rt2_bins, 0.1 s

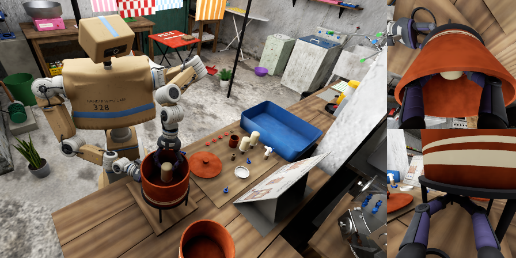R 484 157 100, 69 72 9, 72 -69 2, 0, tips 0 -6 145, 0 7 146. L 502 174 225, 22 -13 -97, 50 87 0, 40, tips 0 29 145, 0 -28 145. Base. Camera 1032 44 907, -70 30 -65, 33 94 9

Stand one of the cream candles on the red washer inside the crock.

0 127 128 126 128 128 128 255 128 128 128 128 128 128 128 128 128 127 126 125 203 128 128 128 128 128 128 128 128 128
